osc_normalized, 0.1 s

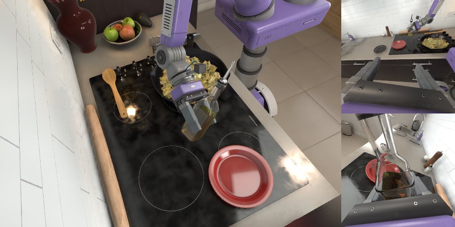R 411 -556 158, 91 2 -41, 24 -85 47, 61. L 434 78 322, 18 -91 -38, -94 -5 -33, 94. Camera 657 -731 670, -52 17 -84, 40 91 -7

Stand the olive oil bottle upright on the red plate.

[0.135, 0.055, -0.011, 0.104, 0.019, 0.008, -0.09, 0.000, 0.000, 0.000, 0.000, 0.000, 0.000, -1.00]
